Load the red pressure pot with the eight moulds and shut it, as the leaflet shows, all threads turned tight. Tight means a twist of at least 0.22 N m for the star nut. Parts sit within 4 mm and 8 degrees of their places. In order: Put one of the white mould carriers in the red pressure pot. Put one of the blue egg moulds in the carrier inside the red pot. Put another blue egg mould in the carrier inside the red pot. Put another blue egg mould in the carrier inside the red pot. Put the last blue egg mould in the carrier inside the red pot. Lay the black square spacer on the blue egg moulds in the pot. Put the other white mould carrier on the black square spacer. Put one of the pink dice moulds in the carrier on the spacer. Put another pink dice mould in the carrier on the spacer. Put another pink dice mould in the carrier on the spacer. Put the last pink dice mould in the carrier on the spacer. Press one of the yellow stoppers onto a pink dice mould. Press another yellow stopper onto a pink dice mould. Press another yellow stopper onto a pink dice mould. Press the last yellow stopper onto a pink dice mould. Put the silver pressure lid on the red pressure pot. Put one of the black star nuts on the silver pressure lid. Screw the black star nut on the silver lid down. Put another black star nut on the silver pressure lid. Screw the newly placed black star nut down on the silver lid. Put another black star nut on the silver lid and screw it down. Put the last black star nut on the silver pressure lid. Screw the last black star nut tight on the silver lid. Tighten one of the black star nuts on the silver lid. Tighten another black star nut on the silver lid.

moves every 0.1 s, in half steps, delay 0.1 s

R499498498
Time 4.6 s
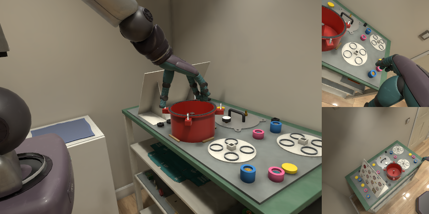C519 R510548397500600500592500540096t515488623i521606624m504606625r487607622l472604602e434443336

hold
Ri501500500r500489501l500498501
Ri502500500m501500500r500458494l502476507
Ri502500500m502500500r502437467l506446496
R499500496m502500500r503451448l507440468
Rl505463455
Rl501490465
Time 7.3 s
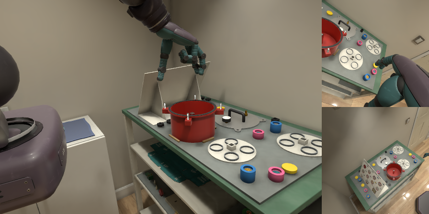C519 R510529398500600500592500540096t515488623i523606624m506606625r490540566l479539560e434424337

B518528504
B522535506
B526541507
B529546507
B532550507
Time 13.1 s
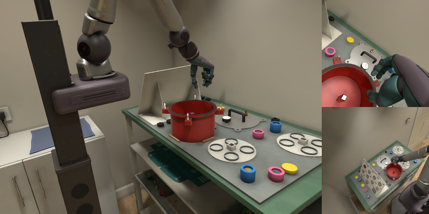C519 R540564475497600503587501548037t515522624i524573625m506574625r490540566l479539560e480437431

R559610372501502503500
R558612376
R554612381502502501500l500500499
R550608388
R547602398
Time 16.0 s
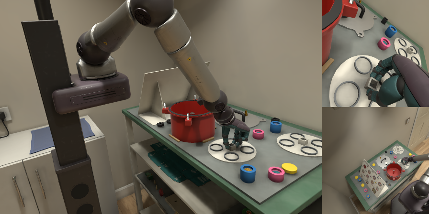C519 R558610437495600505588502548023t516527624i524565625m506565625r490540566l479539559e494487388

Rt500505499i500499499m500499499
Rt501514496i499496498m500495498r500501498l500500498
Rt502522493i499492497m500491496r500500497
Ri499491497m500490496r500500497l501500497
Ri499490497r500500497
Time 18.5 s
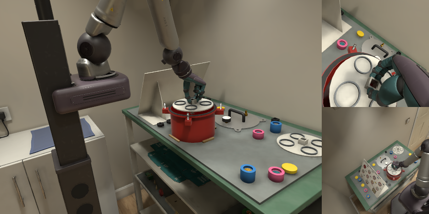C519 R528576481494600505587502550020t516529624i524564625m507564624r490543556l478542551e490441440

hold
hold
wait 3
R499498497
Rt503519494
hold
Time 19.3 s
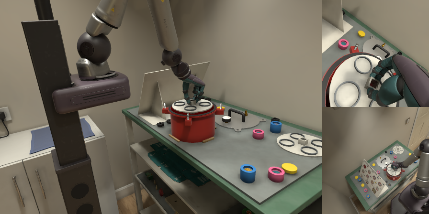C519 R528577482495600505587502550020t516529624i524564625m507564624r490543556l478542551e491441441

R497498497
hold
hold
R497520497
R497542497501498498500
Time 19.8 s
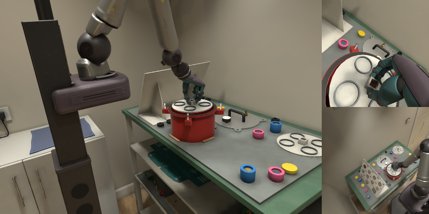C519 R527577481495600505587502550020t516529624i524564625m507564624r490543556l478542551e492442441

R499554497
R499554497
R499554497499498497500
R496560499
R496574499
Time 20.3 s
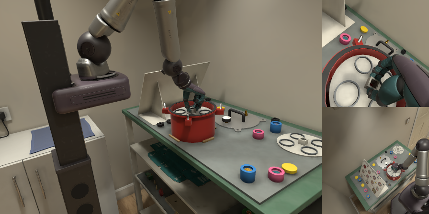C519 R527587481495600505586501551020t517529624i524564625m507564624r490543556l478542551e500449442

R498586499
R498588499
R499582497e558586498
R496562499e542568495
R496544499e527548496
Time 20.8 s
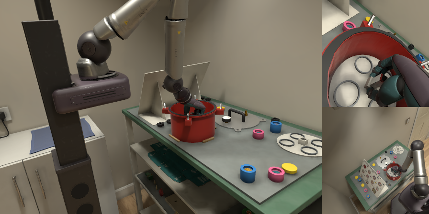C519 R527604481496600505586501551020t517529624i524564625m507564624r490543556l478542551e513465444

R498522499e513526500
R498510499e506512502
Re502504501
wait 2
R498500499500498500500t501510498i499495499m499495499
Rt500501500i500500501m500499500
R498498499t500498500i500502500m500502500
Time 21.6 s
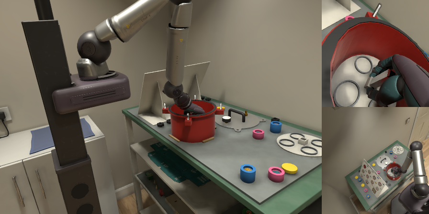C519 R527608481496600505586501552021t517529624i524564625m506564625r490543556l478542551e516471443

R499494497t500496500i500504500m500504500
R498474493500502500500t500490500i500511500m500511500r500499502l500499501
R498446487500506500500t499483500i500517500m500517500r500497503l501497503
R499402472500512500500t499486500r500499505l501498505
R503366454498518499500t499492500r500499503
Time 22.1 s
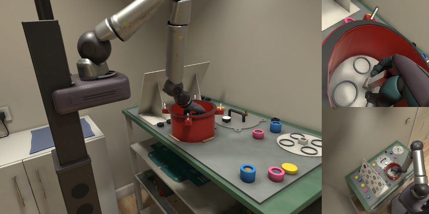C519 R527605480496600505586501551043t516518624i524576626m507576625r490542558l478540552e515468442

R510348432498524499500r500500502l500500502
R520354410496528499500r500500502l500500502
R535388381496534499500r500500502
R548428356496540499500r500500502l500500502
R558476340496544499500r500500502l500500502
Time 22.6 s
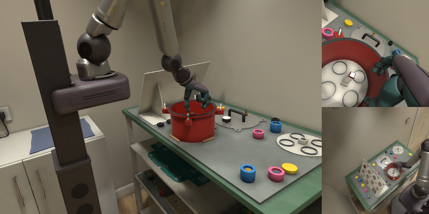C519 R531579467498600504593501537058t515510624i524583625m507583625r490541562l478539557e491442436

R560510332494548498500r500500502
R560538332494550498500r500500502l501500502
R559552334492552497500
R557562336492552497500r500499501
R556566337492550499500
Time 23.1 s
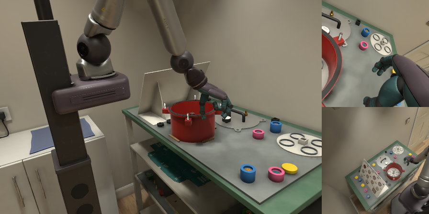C519 R544581431499600501600501501058t515510624i524583625m507583625r490541565l479539560e491446423

R556570339494546500500
R554570343494542500500
R549564360494536500500
R539552384496528501500
R525534426496518499500
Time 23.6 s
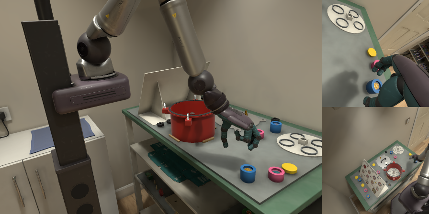C519 R555594400499600498596501471058t515510624i524583625m507583625r490540566l479539560e501461415

hold
hold
hold
hold
R497516501t500505500i499495500m500495500
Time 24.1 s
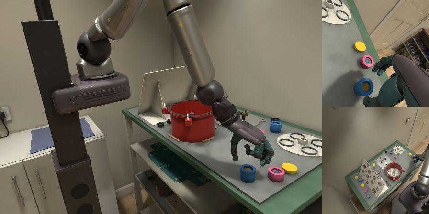C519 R557597393499600497594500466058t515510624i524583625m507583625r490540566l479539560e502463414

R497532501
R497546501t500505500i500495500m500495500
R499548502t500504500i500495500m500496500
R497538501t500504500i500495500m500496500
R497524503t500504500i500495500m500496500
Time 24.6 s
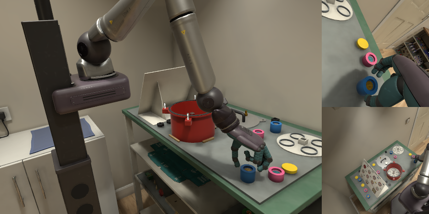C519 R557603393499600497594500466047t515516624i524577625m506577625r490540566l479539560e505468413

Rt500504500i500495500m500496500
Rt500504500i500495500m500496500
Rt500501500i500499500m500500501
Rt500505499i500499499m500499499r500500499l500500499
Rt501510498i499497499m500497499r500500497l500500497
Rt501512498i499495499m500495498
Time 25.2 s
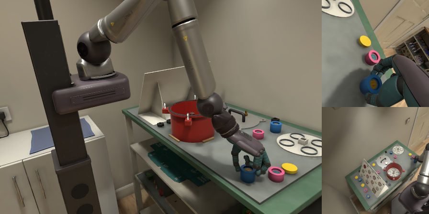C519 R557607393499600497594500466039t515519624i524573625m506573625r490540565l479539559e507471413

Rr500500497l501500497
Ri500493499m500494498r500500497l501501497
Rm500494499r500500497
Rr500500497l500500498
Ri499494499r500500497l500500498
hold
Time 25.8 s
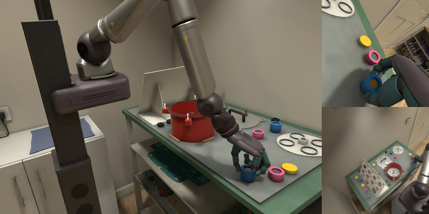C519 R557607393499600497594500466037t515520624i524572625m507573625r491540560l479540554e507471413

hold
R496476505500508500500r499501499l500501498
R494452513500516500500
R488426536500528500500
R479414563500536500500r500501499l500501499
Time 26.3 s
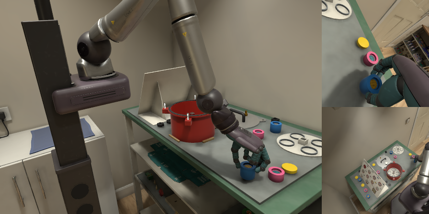C519 R557603394499600497592500461037t515520624i524572625m507573625r490541557l479541551e507469416

R473412586500542500500
R468418601500546500500e490434695
R468428603499544502500r500502499e482452707
R468440597499542502500
R471448587499538502500
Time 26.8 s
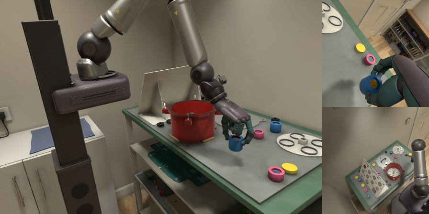C519 R552587411498600498578500437037t515520624i524572625m507572625r490542556l478542551e506455447

R473456582500536500500
R475458580500534500500
R477460583501534498500
R478460585499534497500e405596728
R477458587499534497500e395598695
